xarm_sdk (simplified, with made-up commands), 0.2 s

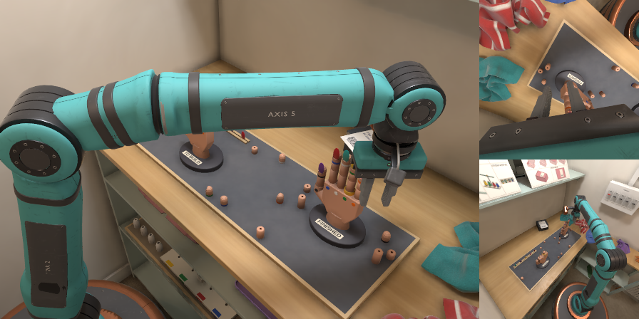R 684 -265 1042, -1 1 -100, -89 45 1, 31. Camera 224 -632 1604, 33 68 -66, 90 -44 0
arm.set_servo_cartesian([683.6, -265.0, 1042.4, 179.3, 0.3, -116.9])
arm.set_gripper_position(237)

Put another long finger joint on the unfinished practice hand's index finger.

arm.set_servo_cartesian([708.9, -292.9, 971.8, 179.8, -0.1, -120.4])
